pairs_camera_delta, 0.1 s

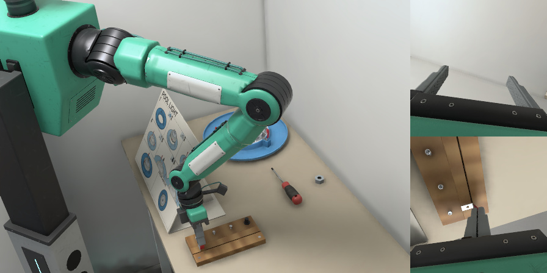R -12 296 1556, 19 91 37, 30 30 -90, 1. L -213 -264 1788, 92 -37 -10, 36 75 55, 110. Base. Camera 1202, -10 -81 -58

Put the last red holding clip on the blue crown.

R: position x=-2 y=-17 z=-12 rotation rx=+0.0 ry=+0.0 rz=+0.0 grip=-1 | L: position x=+0 y=+0 z=+0 | base forward=+0 left=+0 turn_left=+0.0
